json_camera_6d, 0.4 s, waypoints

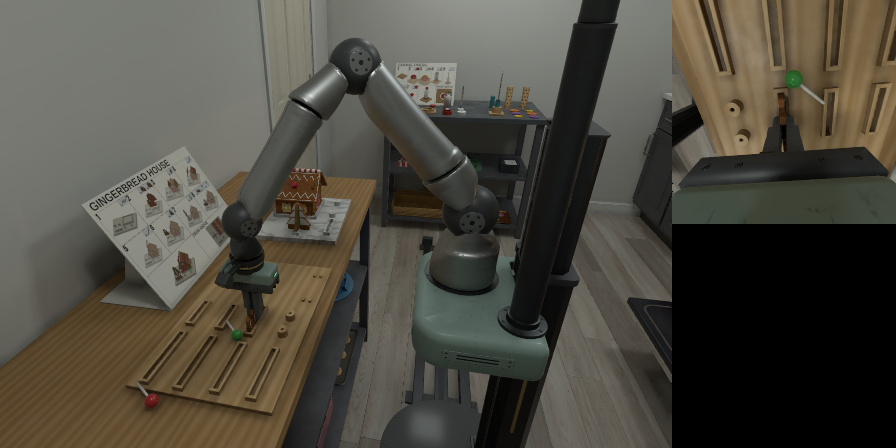R -177 192 891, 2 88 47, -97 -9 20, 6. Base. Camera 620, -2 -88 -47
{"arm": {"position": [-0.177, 0.192, 0.891], "rotation": [-0.223, 0.461, -0.859, -0.975, -0.092, 0.204], "gripper": 0.006}, "base": [0.000, 0.000, 0.000]}

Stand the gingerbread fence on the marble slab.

{"arm": {"position": [-0.177, 0.184, 0.887], "rotation": [-0.223, 0.461, -0.859, -0.975, -0.092, 0.204], "gripper": 0.000}, "base": [0.000, 0.000, 0.000]}
